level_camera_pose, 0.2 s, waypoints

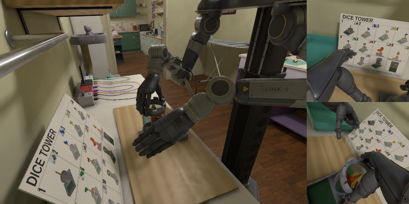R -9 327 584, 11 99 -9, -54 -1 -84, 96, tips 17 -14 121, 22 111 121, 4 103 125, -13 101 122, -28 100 104. L -14 320 398, -45 77 46, 71 -1 71, 96, tips 15 24 117, 21 -117 117, 4 -118 119, -13 -118 115, -28 -113 96. Base. Camera 502, -2 46 89, 100 4 0
R498582396511599491446499416096t500500500i500500500m500500500r500500500l500500500 L497580350455577546571499571096t500500500i500500500m500500500r500500500l500500500 B500500500

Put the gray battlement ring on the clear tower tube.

R498586396512599493446501416091t499515503i499487505m501494501r500499500 L496580350455577546571499571096l500499498
